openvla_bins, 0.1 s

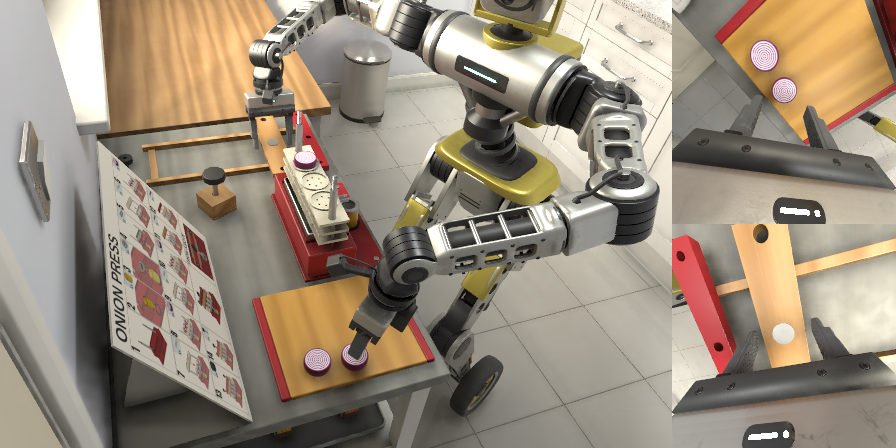R -155 -202 1354, 2 88 48, -95 17 -27, 72. L 48 176 870, -23 65 73, 51 -55 66, 58. Base. Camera 801, 6 -74 -67

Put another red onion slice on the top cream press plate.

128 128 128 128 128 128 168 127 131 131 128 128 128 135 128 128 128
